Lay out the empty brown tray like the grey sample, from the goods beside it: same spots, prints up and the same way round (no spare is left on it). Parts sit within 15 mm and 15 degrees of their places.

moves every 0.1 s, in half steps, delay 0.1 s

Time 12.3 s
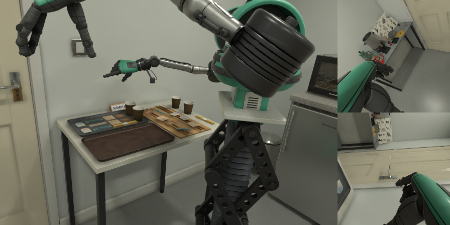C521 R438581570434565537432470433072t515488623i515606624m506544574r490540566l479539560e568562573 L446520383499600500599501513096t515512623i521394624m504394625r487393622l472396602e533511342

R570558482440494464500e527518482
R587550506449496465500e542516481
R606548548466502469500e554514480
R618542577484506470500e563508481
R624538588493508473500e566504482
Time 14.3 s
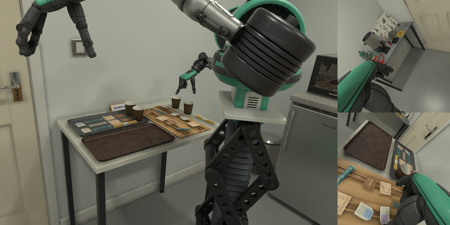C521 R533602605498600499409498459072t515488623i515606624m506544574r490540566l479539560e611560558 L446520383499600500599501513096t515512623i521394624m504394625r487393622l472396602e533511342

hold
hold
hold
R500514500t500501500i500499500
R500530500t500506502i500494502
R500556500t500512501i500489501
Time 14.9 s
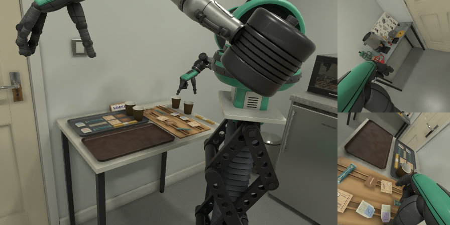C521 R534602606499600500408499460072t515488623i515605624m506544574r490540566l479539560e612559558 L446520383499600500599501513096t515512623i521394624m504394625r487393622l472396602e533511342

R498576501t500515501i500485501
R499590498501498502500i500488500
R499586498t500510500i500489500
R500568500t500502500i500497500
R500544500t500512500i500488500m500500498r500500498l500500498
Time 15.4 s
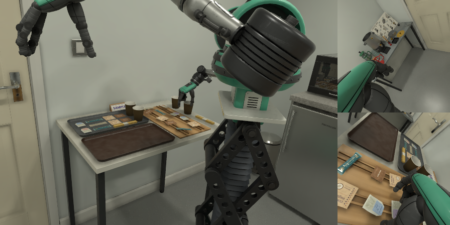C521 R534623606499600499409498459043t515506625i516585626m506544574r490540566l479539560e608563556 L446520383499600500599501513096t515512623i521394624m504394625r487393622l472396602e533511342

R500522500t500504500i500497500m500499500r500500499l500500499
R500508500m500500501
Rt500500499m500500501r500500501l500500501
hold
R500498500t500501500
hold
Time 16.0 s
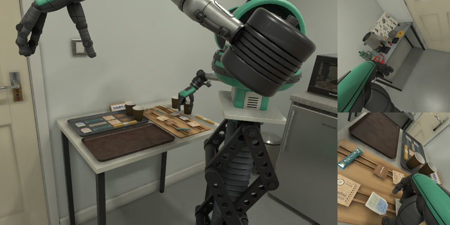C521 R534627606499600500409499459035t515512624i516581626m506544574r490540566l478539560e607565555 L446520383499600500599501513096t515512623i521394624m504394625r487393622l472396602e533511342

hold
R500498500
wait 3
Rt499497500i504503500
hold
Ri505502500
hold
hold
